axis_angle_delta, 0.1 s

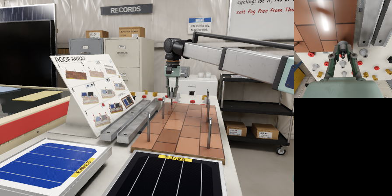R 580 602 958, 0 0 -100, 0 100 0, 21. Base. Camera -409 461 1157, 94 26 -22, 26 -96 0

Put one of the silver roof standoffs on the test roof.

position: 0.0 0.0 -2.9; rotation: 0.92 -0.36 0.14 0.1; gripper: 1.2
